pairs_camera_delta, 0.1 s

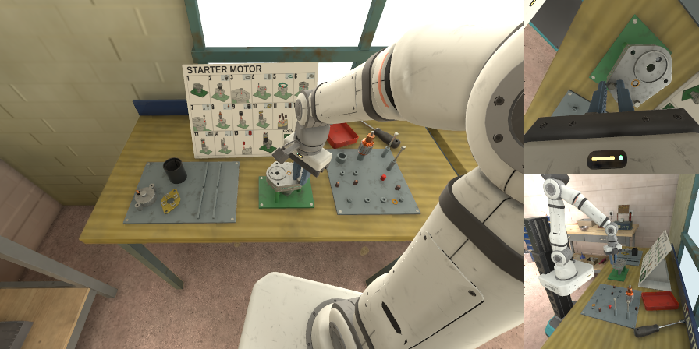R 102 9 626, -2 62 78, -69 -58 44, 16. Camera 605, 0 -62 -79

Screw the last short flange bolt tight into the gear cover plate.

position x=+0 y=-1 z=+0 rotation rx=+0.4 ry=-3.6 rz=-4.6
